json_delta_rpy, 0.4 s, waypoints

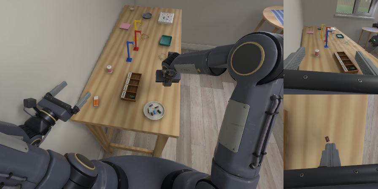R 551 -68 72, 34 3 -94, 7 -100 0, 0. L 364 300 217, 93 -35 -7, -35 -94 1, 110. Camera 44 8 681, 57 5 -82, 9 -100 0

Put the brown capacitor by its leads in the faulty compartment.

{"right": {"position": {"x": -5.7, "y": 66.3, "z": -0.1}, "rotation": {"roll": 0.3, "pitch": 0.0, "yaw": 25.6}}, "left": {"position": {"x": -0.1, "y": -0.1, "z": 0.1}, "rotation": {"roll": 0.0, "pitch": -0.1, "yaw": 0.0}}}
